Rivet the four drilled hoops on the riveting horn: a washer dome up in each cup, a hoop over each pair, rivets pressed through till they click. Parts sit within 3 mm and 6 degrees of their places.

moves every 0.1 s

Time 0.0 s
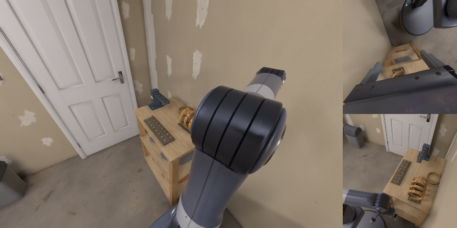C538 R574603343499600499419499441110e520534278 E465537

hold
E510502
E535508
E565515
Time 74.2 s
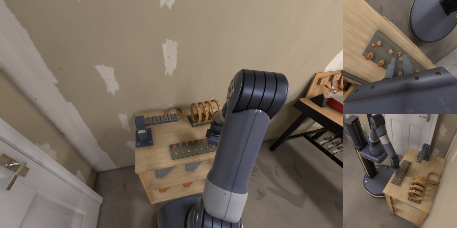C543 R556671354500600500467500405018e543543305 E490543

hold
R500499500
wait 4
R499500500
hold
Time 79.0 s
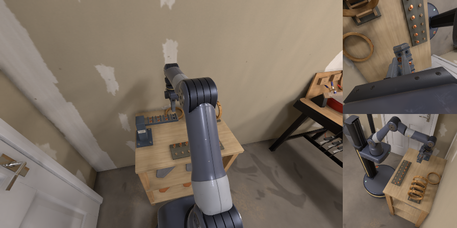C543 R499633390505597478522478405012e517557322 E490543

R501507498
hold
hold
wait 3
R501499498
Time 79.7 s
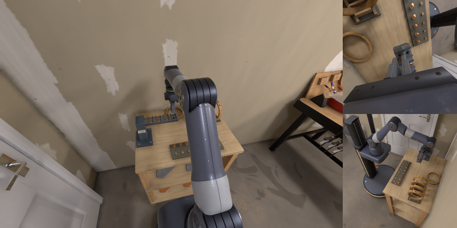C543 R499635390505598479522478405012e517557323 E490543

hold
hold
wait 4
R501506498500499500500
R502512497
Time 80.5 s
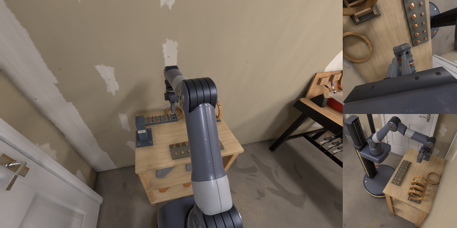C543 R499636390505598479522478405012e517557322 E490543

R502512497
R501509497
R501505497
hold
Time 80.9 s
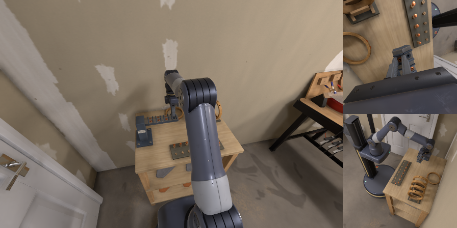C543 R499641389505598478522478405012e517557323 E490543

hold
R501499499500500500511
hold
hold
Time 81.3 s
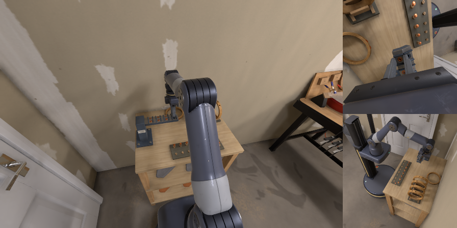C543 R499641389505598478522478405023e517557323 E490543

hold
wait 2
R501493500500500500495
R503487501500501500500
R512485499501503500500
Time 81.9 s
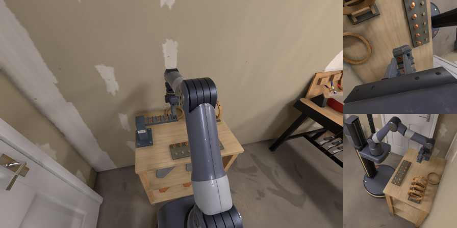C543 R499639389505598478522478405019e517557322 E490543

R522488495501506500500
R530494491502511500500
R534501489503515500500
R535505489503517500500
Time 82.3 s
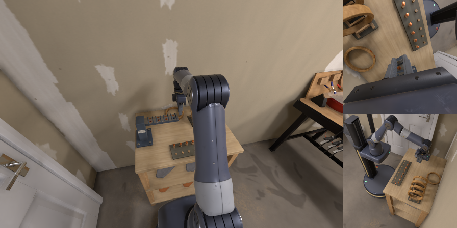C543 R511636387502598481507481402018e523552318 E490543

R534507489503517500500
R532509489503517500500
R532510488503518500500
R531510488503518499500
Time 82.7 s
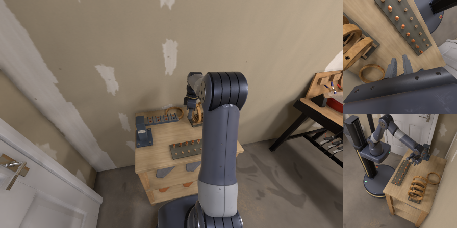C543 R526640382497599485480485403018e530547313 E490543

R531511488503518499500
R531513488503518499500
R531513488502517499500
R531513488502517498500
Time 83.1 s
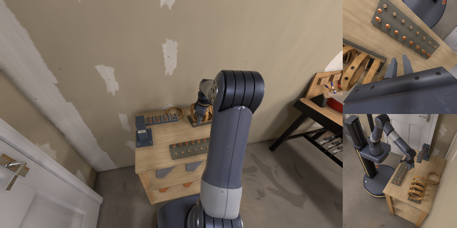C543 R539646378495599491455489412018e536545309 E490543

R530514489503518498500
R530515489503518498500
R530515488502518498500
R529516488502518498500
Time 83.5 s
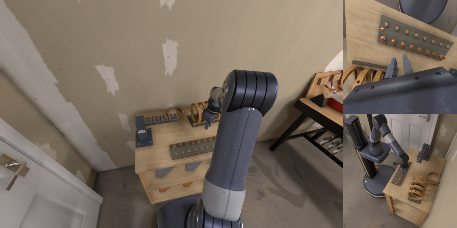C543 R553652373496600496432494427018e542545307 E490543

R528517489502517498500
R528518489502517497500
R529520489501517497500
R529523488501513498500
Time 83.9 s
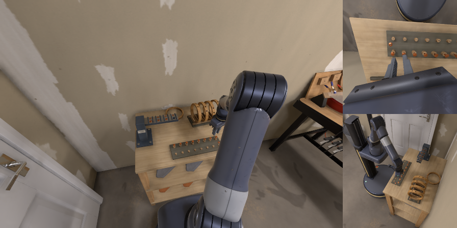C543 R565661369499600499415498448018e547546308 E490543

R528526489501508499500
R518522493500504499500
R508516497
R501508499
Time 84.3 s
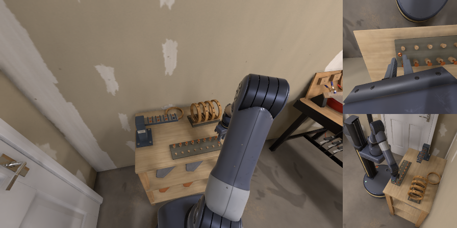C543 R574671366500600500411500455018e552550312 E490543

hold
hold
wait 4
R499500500
hold
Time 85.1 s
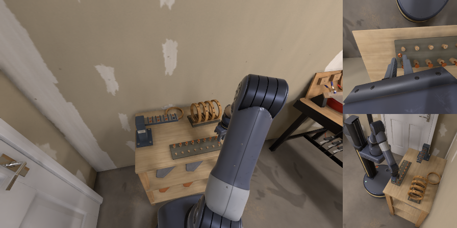C543 R573671366500600500411500454018e552550312 E490543

hold
R500499499
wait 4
R500504500
R500509500
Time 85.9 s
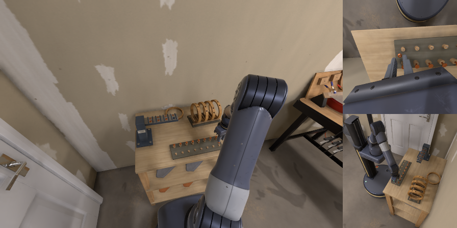C543 R573672366500600500411500454018e553550313 E490543

R500513500
R500515500501500500500
R500513500
R500508500
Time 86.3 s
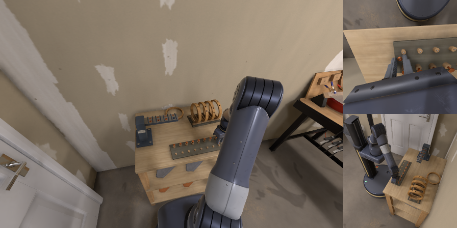C543 R573678366500600500411500454018e554553316 E490543

R500503500
hold
hold
R500500499500500500482
hold
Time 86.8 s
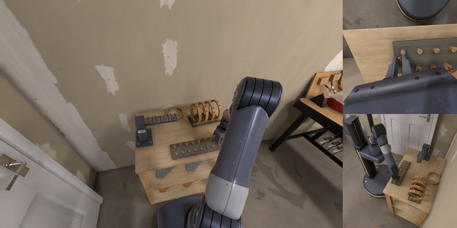C543 R573679366500600500411500454013e554554316 E490543

hold
hold
hold
hold
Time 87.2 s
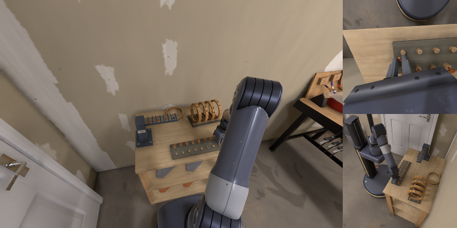C543 R573679366500600500411500454013e554554316 E490543

R500494500
R499486500
R496474500500498500500
R491466500500494499500
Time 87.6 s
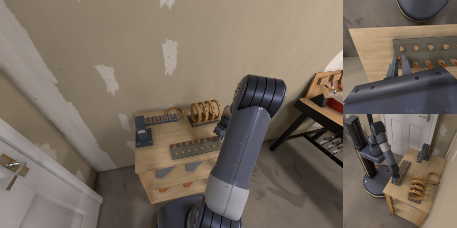C543 R572671367500600500412500452013e552551313 E490543

R484464502501489498500
R478465503501485498500
R475468503502482498500
R473472504502481498500
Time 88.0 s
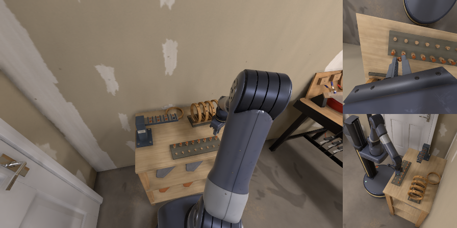C543 R563656368503600503426505433013e545543304 E490543

R472475504502482498500
R471476505502482498500
R471477505502482498500
R470478506502482499500
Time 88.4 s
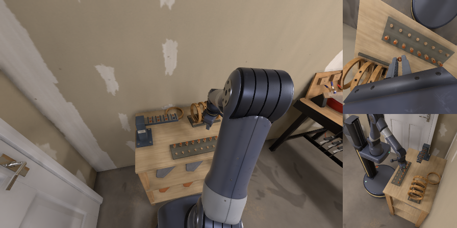C543 R549646370505600507448509415013e538539297 E490543

R469480506503482499500
R468481505503481499500
R468481505503481499500
R468482506503482499500
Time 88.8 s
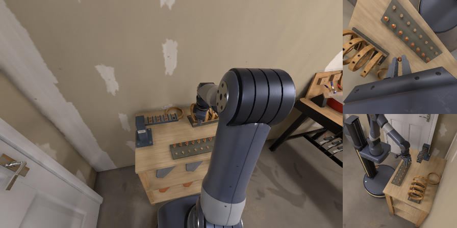C543 R535637373504599513474514404013e533536292 E490543

R467484507503482500500
R466485507503482500500
R466486507503482500500
R465488507503482500500
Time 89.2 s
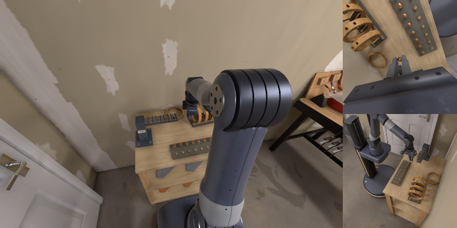C543 R522632375501598517498517402013e529536289 E490543

R463491508503482500500
R461494510503484501500
R464502511502489501500
R471510510501494501500
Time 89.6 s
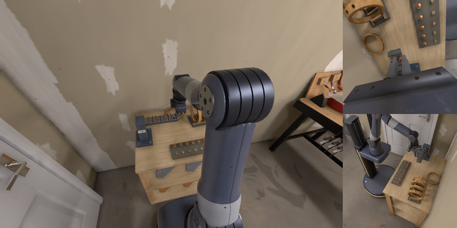C543 R504631380496598521521521405013e525537291 E490543

R483514507
R494513504
R500508502
hold
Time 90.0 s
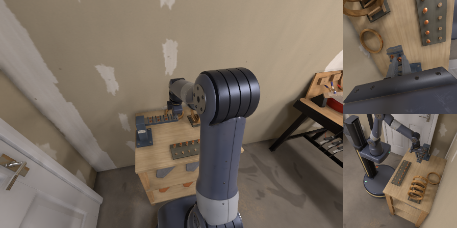C543 R501635381495598521522521405013e523539296 E490543

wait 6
R501500499
hold
hold
R501499500
hold
hold
R500506501
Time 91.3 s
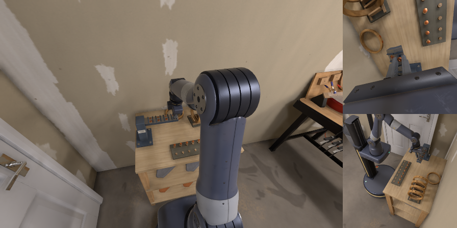C543 R501636382495598521522522405013e523539296 E490543

R499512503
R499513503
R500509502
R500505501
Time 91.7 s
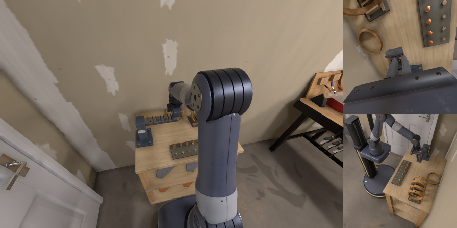C543 R500641383495598521522521405013e522540299 E490543

hold
hold
R501500499500500500511
hold
hold
